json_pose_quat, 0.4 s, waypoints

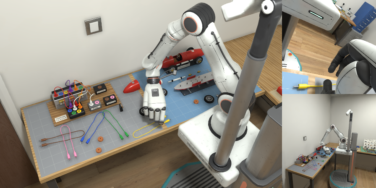R 337 172 57, -15 5 -99, -86 48 15, 10, tips 24 45 155, 25 89 157, 9 62 106, -14 57 94, -30 55 85. Base. Camera -434 764 1269, 58 -36 -73, -54 -84 -1
{"arm": {"position": [0.337, 0.172, 0.057], "rotation": [0.052, 0.506, -0.859, -0.058], "gripper": 0.010, "thumb": [0.024, 0.045, 0.155], "index": [0.025, 0.089, 0.157], "middle": [0.009, 0.062, 0.106], "ring": [-0.014, 0.057, 0.094], "little": [-0.030, 0.055, 0.085]}, "base": [0.000, 0.000, 0.000]}

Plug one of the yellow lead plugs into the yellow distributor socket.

{"arm": {"position": [0.319, 0.155, 0.045], "rotation": [0.120, 0.651, -0.745, 0.082], "gripper": 0.009, "index": [0.025, 0.089, 0.156], "ring": [-0.014, 0.057, 0.093]}}
